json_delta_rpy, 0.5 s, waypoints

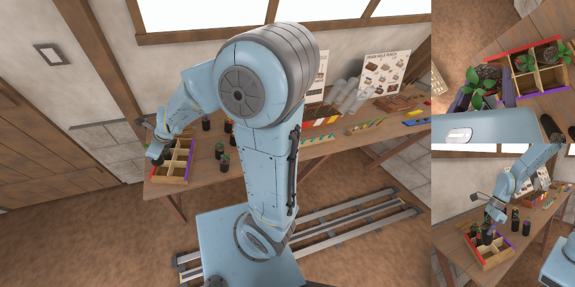R 413 317 180, 22 50 -84, 92 -38 1, 47. Camera 14 167 634, 62 -15 -77, -23 -97 0

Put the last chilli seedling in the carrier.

{"arm": {"position": {"x": 0.0, "y": 0.0, "z": -74.0}, "rotation": {"roll": 0.0, "pitch": 0.2, "yaw": 0.0}, "grip": 0.51}}
